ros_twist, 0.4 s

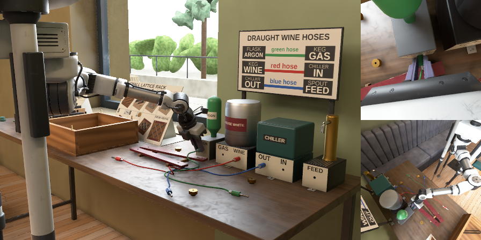R 885 70 49, 49 0 -87, -1 -100 0, 14. Base. Camera -224 -923 454, 70 69 -19, 70 -71 0

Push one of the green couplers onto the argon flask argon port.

twist: {linear: {x: 0.005, y: -0.001, z: 0.000}, angular: {x: -0.02, y: 0.01, z: 0.00}}
gripper: {position: 0.030}
cmd_vel: {linear: {x: -0.001, y: 0.000}, angular: {z: 0.001}}
